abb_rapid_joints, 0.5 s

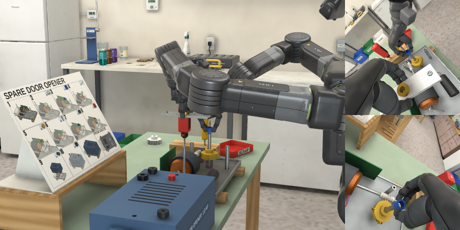R joints 118 53 -120 119 -120 67 -95, 482 -230 186, 0 0 -100, 98 -18 0, 14, tips 16 32 124, 24 61 125, 6 61 125, -10 41 58, -22 41 53. L joints 99 16 -82 71 114 -70 -37, 512 -43 277, 0 0 -100, 0 100 0, 34, tips 15 -22 124, 24 -71 125, 7 -71 125, -10 -43 56, -22 -42 51. Torso joints 297. Base. Camera 12 1463 630, 33 -92 -22, -94 -34 0
T_ROB_R: MoveAbsJ [117.7,52.7,-120.1,119.5,-119.5,66.7,-95.1], vmax, fine, tool0;
T_ROB_R: g_MoveTo 14.1;
T_ROB_R: Set_thumb [15.7,31.6,123.9];
T_ROB_R: Set_index [23.7,60.9,125.4];
T_ROB_R: Set_middle [5.9,60.5,124.7];
T_ROB_R: Set_ring [-10.0,41.2,58.4];
T_ROB_R: Set_little [-21.7,40.5,53.1];
T_ROB_L: MoveAbsJ [98.6,16.2,-82.3,70.7,114.2,-70.4,-36.6], vmax, fine, tool0;
T_ROB_L: g_MoveTo 33.8;
T_ROB_L: Set_thumb [14.9,-22.4,124.1];
T_ROB_L: Set_index [24.2,-71.1,125.0];
T_ROB_L: Set_middle [6.9,-71.3,125.3];
T_ROB_L: Set_ring [-9.8,-42.5,55.9];
T_ROB_L: Set_little [-22.1,-42.3,50.8];
Set_torso [296.6];
Set_base [0.0,0.0,0.0];

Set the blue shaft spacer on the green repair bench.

T_ROB_R: MoveAbsJ [115.6,61.4,-124.7,126.4,-127.9,72.4,-83.7], vmax, fine, tool0;
T_ROB_R: g_MoveTo 0.1;
T_ROB_R: Set_thumb [16.9,49.7,117.9];
T_ROB_R: Set_index [21.9,51.0,122.5];
T_ROB_R: Set_middle [6.3,53.6,121.7];
T_ROB_R: Set_ring [-10.0,42.5,56.0];
T_ROB_R: Set_little [-21.6,41.5,51.1];
T_ROB_L: MoveAbsJ [98.5,16.2,-82.3,70.4,114.2,-70.4,-36.8], vmax, fine, tool0;
T_ROB_L: g_MoveTo 18.9;
T_ROB_L: Set_thumb [17.9,-56.4,112.1];
T_ROB_L: Set_index [21.2,-53.3,120.1];
T_ROB_L: Set_middle [6.0,-53.1,118.0];
T_ROB_L: Set_ring [-9.9,-41.9,56.1];
T_ROB_L: Set_little [-21.5,-41.5,51.6];
Set_torso [297.5];
Set_base [0.1,-0.1,0.0];
